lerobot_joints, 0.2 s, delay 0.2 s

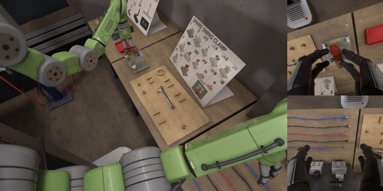R joints 14 10 70 35 115 153 11, 561 -320 270, 0 0 -100, 0 100 0, 126, tips 18 -74 147, 18 74 147, -18 74 147, -18 -74 147. L joints 32 17 33 59 127 139 -13, 507 465 154, 0 0 -100, 31 95 0, 32, tips 19 24 147, 18 -24 147, -18 -24 146, -18 23 146. Torso joints 810. Base. Camera 300 -316 817, 15 53 -83, 88 -46 -14
{"right_j1.pos": 14.4, "right_j2.pos": 10.1, "right_j3.pos": 69.8, "right_j4.pos": 35.0, "right_j5.pos": 115.4, "right_j6.pos": 153.3, "right_j7.pos": 11.0, "right_grip.pos": 100, "right_thumb_x.pos": 18.4, "right_thumb_y.pos": -73.8, "right_thumb_z.pos": 146.7, "right_index_x.pos": 18.4, "right_index_y.pos": 73.7, "right_index_z.pos": 146.7, "right_middle_x.pos": -18.4, "right_middle_y.pos": 73.7, "right_middle_z.pos": 146.7, "right_ring_x.pos": -18.4, "right_ring_y.pos": -73.7, "right_ring_z.pos": 146.7, "left_j1.pos": 32.3, "left_j2.pos": 16.9, "left_j3.pos": 32.8, "left_j4.pos": 58.8, "left_j5.pos": 127.0, "left_j6.pos": 138.9, "left_j7.pos": -13.3, "left_grip.pos": 25, "left_thumb_x.pos": 18.9, "left_thumb_y.pos": 23.8, "left_thumb_z.pos": 146.8, "left_index_x.pos": 18.4, "left_index_y.pos": -23.8, "left_index_z.pos": 146.8, "left_middle_x.pos": -18.4, "left_middle_y.pos": -23.7, "left_middle_z.pos": 146.2, "left_ring_x.pos": -18.4, "left_ring_y.pos": 23.2, "left_ring_z.pos": 146.5, "t1.pos": 810.1, "forward.pos": 0.0, "left.pos": 0.0, "turn_left.pos": 0.0}

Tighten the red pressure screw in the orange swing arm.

{"right_j1.pos": 14.4, "right_j2.pos": 10.1, "right_j3.pos": 69.9, "right_j4.pos": 34.9, "right_j5.pos": 115.3, "right_j6.pos": 153.3, "right_j7.pos": 11.0, "right_grip.pos": 100, "right_thumb_x.pos": 18.4, "right_thumb_y.pos": -73.8, "right_thumb_z.pos": 146.7, "right_index_x.pos": 18.4, "right_index_y.pos": 73.6, "right_index_z.pos": 146.7, "right_middle_x.pos": -18.4, "right_middle_y.pos": 73.6, "right_middle_z.pos": 146.7, "right_ring_x.pos": -18.4, "right_ring_y.pos": -73.6, "right_ring_z.pos": 146.7, "left_j1.pos": 34.1, "left_j2.pos": 22.0, "left_j3.pos": 23.6, "left_j4.pos": 63.9, "left_j5.pos": 125.3, "left_j6.pos": 141.2, "left_j7.pos": 39.8, "left_grip.pos": 25, "left_thumb_x.pos": 18.9, "left_thumb_y.pos": 23.9, "left_thumb_z.pos": 146.8, "left_index_x.pos": 18.4, "left_index_y.pos": -24.2, "left_index_z.pos": 146.8, "left_middle_x.pos": -18.4, "left_middle_y.pos": -23.9, "left_middle_z.pos": 146.1, "left_ring_x.pos": -18.4, "left_ring_y.pos": 22.8, "left_ring_z.pos": 146.5, "t1.pos": 810.1, "forward.pos": 0.2, "left.pos": 0.1, "turn_left.pos": 0.0}
